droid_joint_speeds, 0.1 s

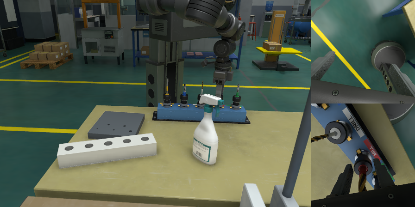R joints 88 13 -112 121 -72 -13 170, 381 -108 115, 0 0 -100, -44 90 0, 42. L joints -6 133 7 113 -70 38 125, 375 510 441, 0 0 -100, 0 -100 0, 110. Torso joints 748. Base. Camera 991 -936 503, -72 56 -39, 61 79 0

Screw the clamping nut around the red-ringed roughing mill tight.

[0.03, 0.00, -0.04, 0.02, 0.04, -0.01, -1.02, 0.55, 0.00, 0.00, 0.00, 0.00, 0.00, 0.00, 0.00, 0.00, 0.000, 0.000, 0.000, 0.00]
